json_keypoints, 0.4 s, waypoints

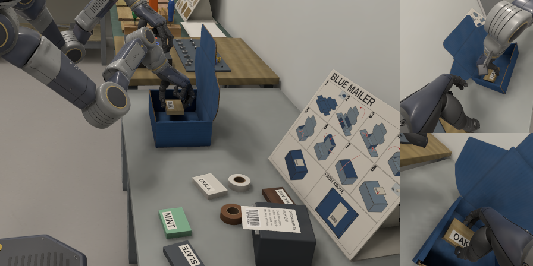R 549 57 57, 0 0 -100, 100 -7 0, 49, tips 16 10 124, 24 74 125, 6 74 125, -10 43 56, -22 41 51. L 501 224 192, 6 -6 -100, -78 62 -8, 82, tips 15 2 124, 23 -95 126, 6 -95 125, -10 -40 66, -21 -39 59. Base. Camera 255 -1266 649, 25 86 -45, 97 -24 7
{"right": {"points": [549.3, 57.5, 177.5, 514.4, 59.7, 57.5, 583.7, 54.9, 57.4], "thumb": [16.0, 9.7, 124.4], "index": [24.0, 74.2, 125.4], "middle": [6.4, 74.0, 124.9], "ring": [-10.1, 43.3, 55.7], "little": [-21.7, 41.4, 51.0]}, "left": {"points": [494.0, 231.3, 312.1, 461.5, 256.2, 188.3, 540.8, 192.7, 196.6], "thumb": [15.0, 1.8, 124.3], "index": [23.2, -94.7, 125.8], "middle": [5.9, -95.5, 125.4], "ring": [-9.9, -40.4, 65.9], "little": [-21.2, -38.8, 59.4]}, "base": [0.0, 0.0, 0.000]}

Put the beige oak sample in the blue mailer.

{"right": {"points": [549.4, 57.0, 142.2, 522.1, 58.8, 22.2, 577.0, 55.0, 22.3], "thumb": [17.9, 34.9, 121.3], "index": [22.7, 61.0, 122.8], "middle": [5.4, 63.1, 121.9], "ring": [-10.3, 43.7, 55.4], "little": [-21.2, 41.4, 51.0]}, "left": {"points": [494.0, 231.4, 312.0, 461.4, 256.5, 188.3, 540.9, 192.8, 196.6], "thumb": [15.0, 1.7, 124.3], "index": [23.3, -94.7, 125.7], "middle": [5.9, -95.3, 125.4], "ring": [-9.9, -40.7, 65.2], "little": [-20.9, -39.0, 58.6]}, "base": [0.0, -0.2, 0.000]}
